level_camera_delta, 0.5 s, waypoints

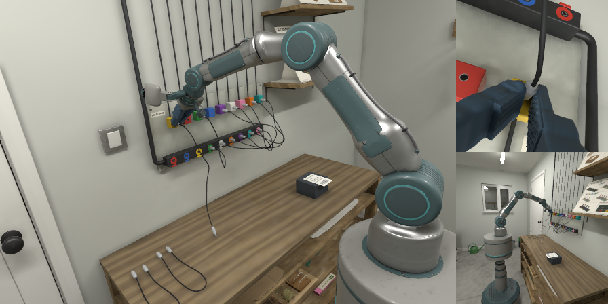R -229 255 1068, -52 69 50, -70 -1 -72, 8. Base. Camera 716, -3 35 94, 100 9 0

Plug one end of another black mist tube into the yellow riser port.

R500500501501500501510 B500500500
